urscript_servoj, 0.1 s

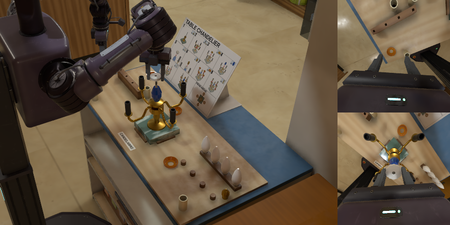R joints 121 9 -115 94 -68 28 124, 470 -1 1078, 1 0 -100, 77 -64 1, 42. L joints 126 72 -132 113 -79 7 -82, 412 364 1008, 0 0 -100, -49 -87 0, 63. Torso joints 791. Base. Camera -199 -1228 2022, 40 67 -62, 86 -50 1
servoj([2.1083, 0.1626, -2.0096, 1.6464, -1.1812, 0.4907, 2.1605]) # right
rq_move(157) # right
servoj([2.1987, 1.2598, -2.2992, 1.9729, -1.3824, 0.1165, -1.4275]) # left
rq_move(110) # left
set_torso([0.791])
set_base([0.000, 0.000, 0.0000])

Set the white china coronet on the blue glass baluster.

servoj([2.0937, 0.1663, -2.0163, 1.6496, -1.1736, 0.4747, 2.1606]) # right
rq_move(179) # right
servoj([2.1979, 1.2583, -2.2991, 1.9720, -1.3817, 0.1170, -1.4269]) # left
set_base([0.000, 0.000, 0.0002])
